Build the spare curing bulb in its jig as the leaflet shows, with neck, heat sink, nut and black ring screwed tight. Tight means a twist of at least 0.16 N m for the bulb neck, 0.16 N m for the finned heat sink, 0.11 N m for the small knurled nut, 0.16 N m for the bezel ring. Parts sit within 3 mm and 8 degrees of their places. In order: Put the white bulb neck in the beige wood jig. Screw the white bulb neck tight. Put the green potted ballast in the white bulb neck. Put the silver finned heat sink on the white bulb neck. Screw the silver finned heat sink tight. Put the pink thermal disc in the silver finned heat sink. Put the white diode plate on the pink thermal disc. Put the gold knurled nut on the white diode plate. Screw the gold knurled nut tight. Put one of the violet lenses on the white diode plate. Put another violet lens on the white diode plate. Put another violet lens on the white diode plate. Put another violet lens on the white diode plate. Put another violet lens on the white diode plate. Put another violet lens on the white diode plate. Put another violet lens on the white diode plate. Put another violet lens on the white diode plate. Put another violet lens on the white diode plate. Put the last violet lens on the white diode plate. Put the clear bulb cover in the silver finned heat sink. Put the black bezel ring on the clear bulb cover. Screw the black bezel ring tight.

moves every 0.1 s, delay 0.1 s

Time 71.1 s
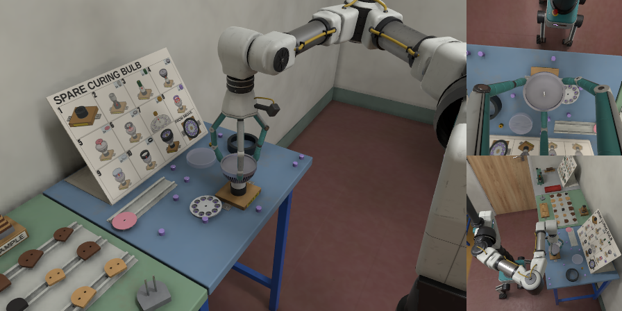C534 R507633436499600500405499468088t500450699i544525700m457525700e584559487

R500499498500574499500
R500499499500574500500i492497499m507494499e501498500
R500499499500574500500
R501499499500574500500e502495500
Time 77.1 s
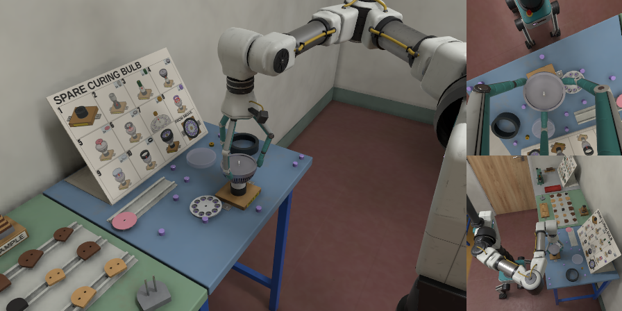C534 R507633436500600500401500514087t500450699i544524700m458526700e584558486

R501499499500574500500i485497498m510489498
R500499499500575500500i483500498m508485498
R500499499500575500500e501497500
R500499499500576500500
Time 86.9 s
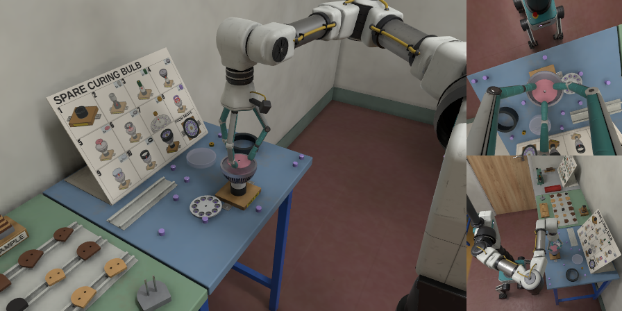C534 R508629436501600499401501483042t500474699i524515699m476514699e584557486

R500500498
hold
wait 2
R500503498501500500500
R501507498502500500500t500505499
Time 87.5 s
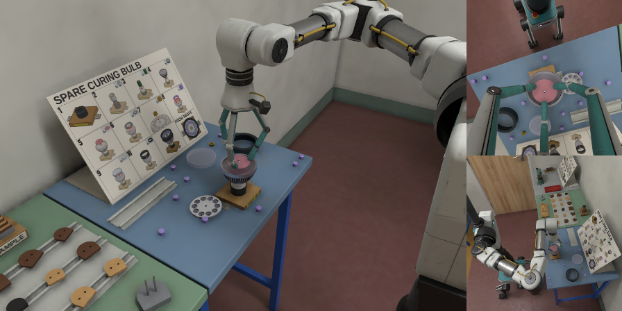C534 R508630436501600500401501483042t500474699i524515699m476514699e584557486

R501508498t500503499i497497499m503498499
Rt500498500i501500500m499500500
R500501498t500495501i503501501m497501501
Rt500494501i504501501m496502501
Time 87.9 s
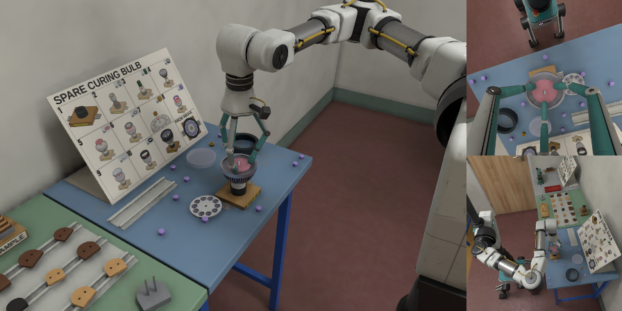C534 R508631436501600501401501483045t500470700i525515699m475515699e583558486

Ri504502501
Rt500499500i504502501
Ri504502501m498501500
R500498499i505502501
R500490498500499500500m498501500
R498481497500496500500t500498500i506503501m498501500
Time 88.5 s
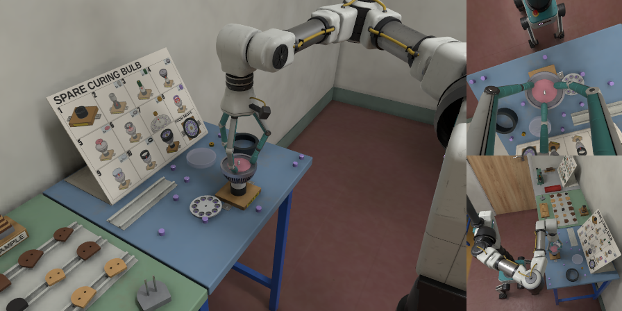C534 R508631436501600501401501483053t500468700i529516700m472516699e583558486

R490475492500484500500t500492500i507504500m494504500
R482475488500469500500t500491499m493504500e483488492
R473482482500455500500t500494500e475492489
R469490480500447500500t500498500e470497486
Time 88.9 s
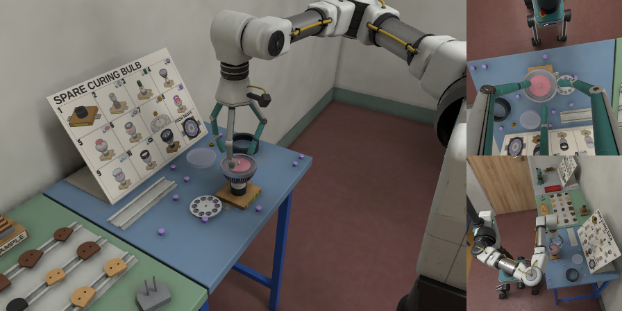C534 R502623433501600501411501454068t500459699i536520700m465520699e577554484

R468502479499444500500
R469512480499444500500
R472526482499448500500
R476538484500453501500
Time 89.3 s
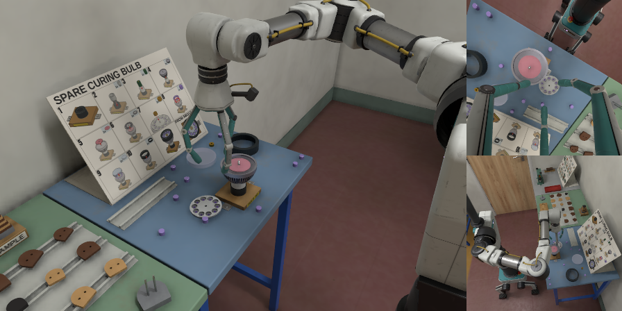C534 R490628426501600500465500406069t500459700i536520700m465520699e566558478

R483549488500463501500e486528493
R490555492500473501500e493529496
R496549496500484501500e498525499
R500539499500492501500
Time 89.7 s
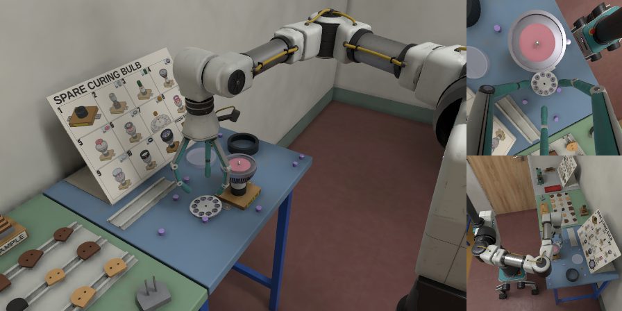C534 R486644424501600500494500400069t500459700i536520700m465520699e561567476

R501523499
hold
hold
hold
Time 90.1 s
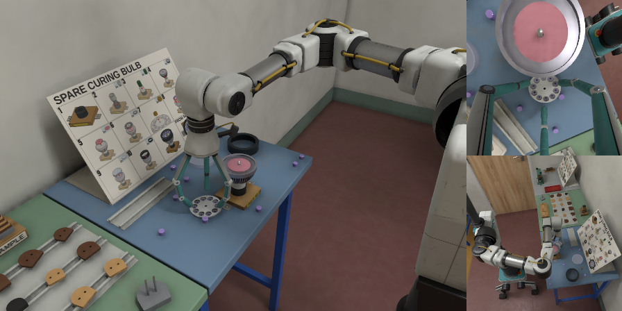C534 R486650424500600500497500400069t500459700i536520700m465520699e562571476

R501503498
R500508498
R500512498
R500513498
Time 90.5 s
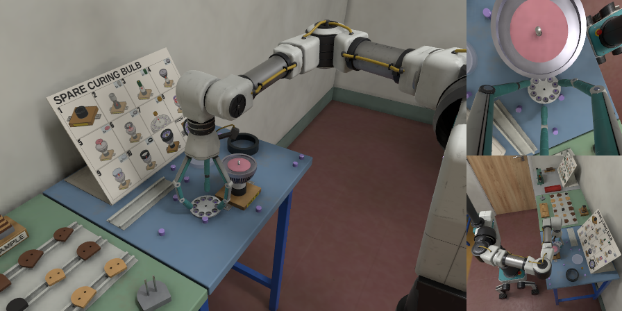C534 R486653424500600500496500400069t500459700i536520700m465520699e561572476

R500509498
R500505498
Ri499500500
hold
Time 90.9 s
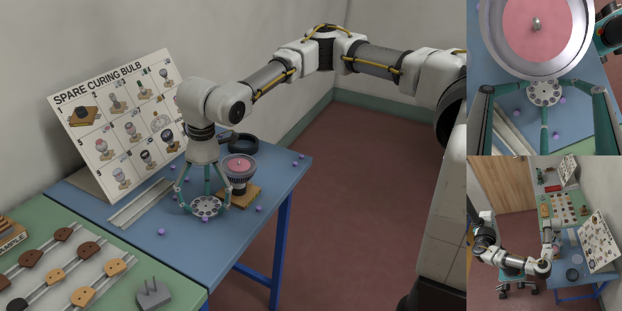C534 R486655423500600500496500400071t500460699i538522699m464521699e561573475

Rt500503500i499500499
Rt500505500
hold
Rt500505500i500500501
Rt500505500
Rt500501500
Rt500504499i494497499m505497499
Rt500507499i490494498m510494499
Rm509495499
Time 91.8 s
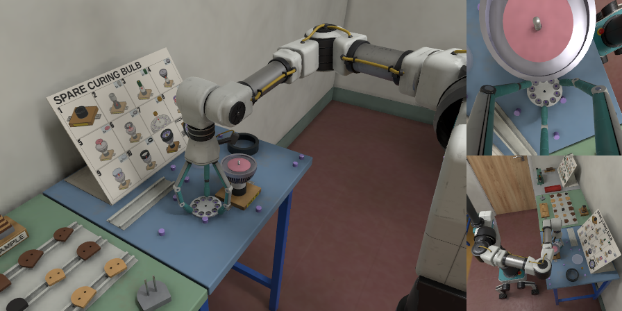C534 R486655424500600500496500400067t500462699i537522700m467520699e561573475

Rt500508499i491494499m508495499
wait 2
R500492498
R500481498
R500464498500499500500
R501451498500498500500
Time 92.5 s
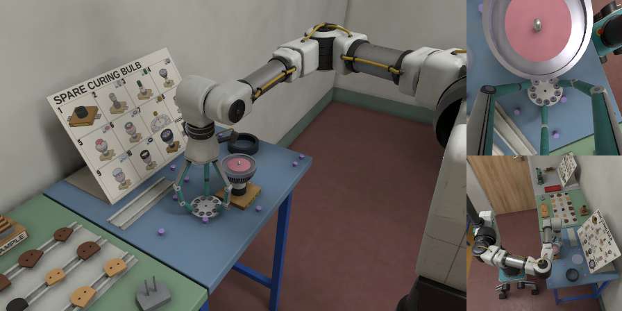C534 R486650423500600500497500400064t500463699i535520699m467520699e561571476

R502441500500495500500e503468502
R504438502500492500500
R509441505500488500500
R515448507500484500500
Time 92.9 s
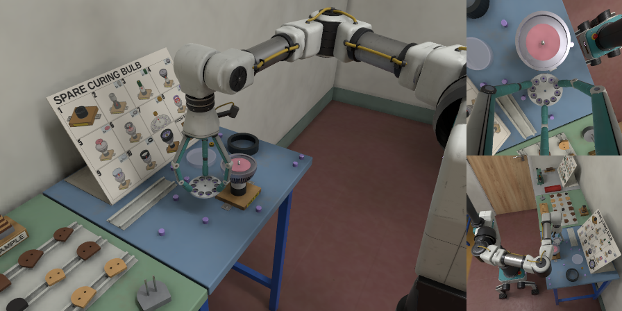C534 R487630424500600500505500400064t500463699i535520699m467520699e563560477

R525458514501475500500
R533470520501467500500
R539489524500462499500e540499521
R539506524500463499500
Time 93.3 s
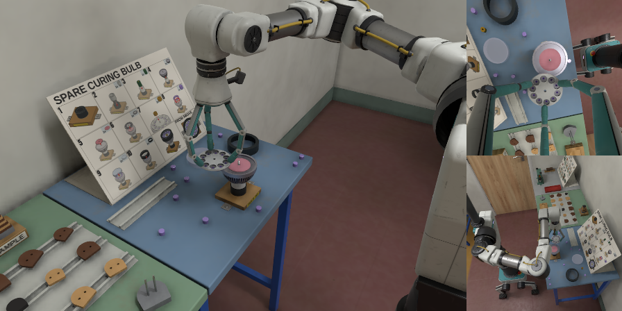C534 R496619429499600500534501406064t500463699i535520700m467520699e573556482

R531517518500471499500
R522519512500480499500
R511513505
hold
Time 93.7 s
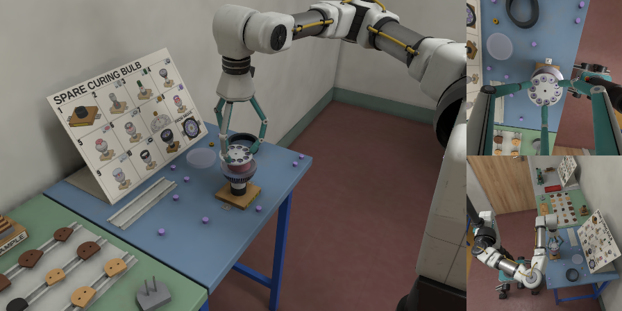C534 R507624436500600500563500423064t500463699i535520700m467520699e583560486

R501501498501499500500
hold
hold
R501502499
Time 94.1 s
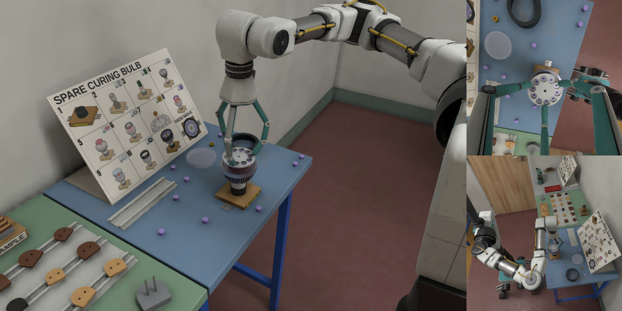C534 R507625436500600500564500423064t500463699i535520700m467520699e583560486

R501505500500501501500
R501505500
R500503500
R499501499
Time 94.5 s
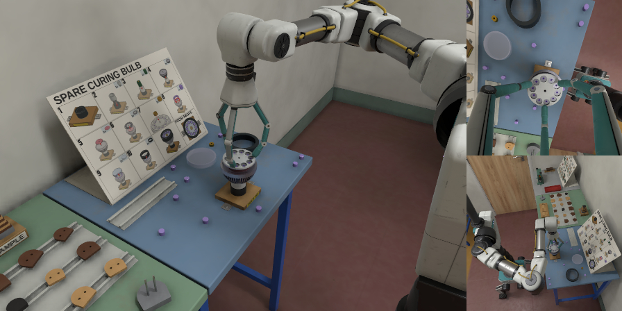C534 R507627436499600500564501423064t500463699i535520700m467520699e583561487

R499500498
R500500497
R501499498
R502499498
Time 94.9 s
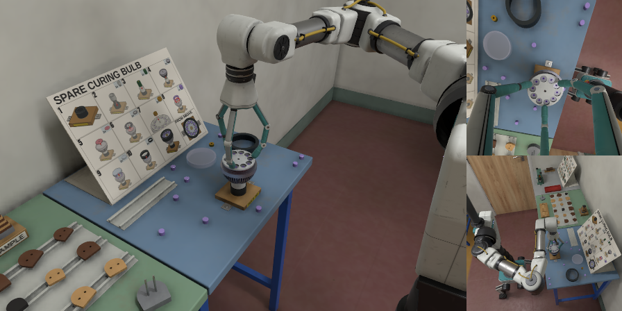C534 R507627436499600500564501423064t500463699i535520700m467520699e583561486

R502499499
R501499500
hold
R500500499
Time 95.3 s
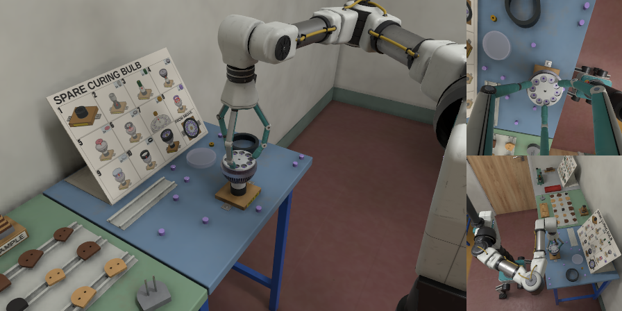C534 R507627436499600500564501423064t500463699i535520700m467520699e584561487

hold
hold
hold
hold
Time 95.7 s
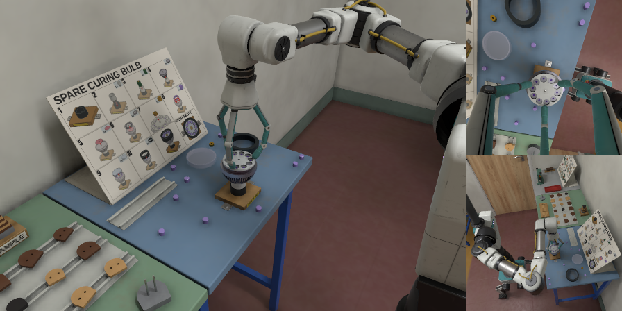C534 R507628436499600500563501423064t500463699i535520700m467520699e584562487

R500503499500500499500
R500506499499500499500m507495499
R500507499t500504499i496497499m504497499
Rt500498500i500499500m499500500
Rt500494500i503501500m496502500
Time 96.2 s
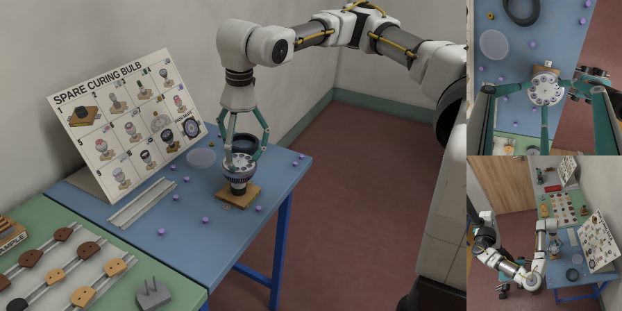C534 R507630436500600499563499423064t500463699i535520699m467520699e584563487

Rt500493500m495502500
hold
Rt500499500
hold
R500498499t500502500i497499500m502499500
R499490501t500507500i493496500m507496500
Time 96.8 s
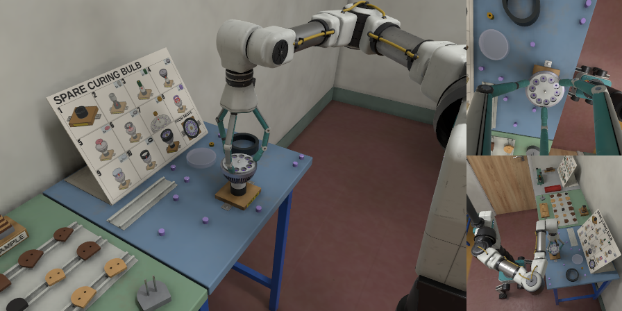C534 R507630436500600499564499423073t500457699i537521699m463522699e584563487

R498483505500498500500t500512500i490494500m510494500
R493483518500494500500t500511500i490494500m510494500
R489491532501490500500t500511500i490494500m510494500
R484503545501487500500t500511500i489494500m510494500e509503503
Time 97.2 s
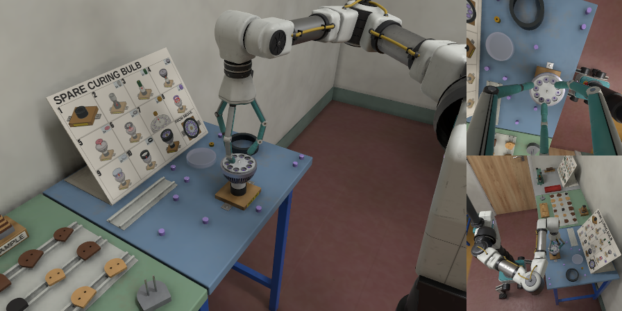C534 R504625444500600499569499428042t500473699i523513700m476514699e585561487

R482512551501486500500t500501500i498499500m501499500e508507503
R481519553500485500500t500505499i493496498m507496498e505510502
R481522553501484500500t500501500i498499500m502499500e502512501
R481525553501484501500t500504501e499513500
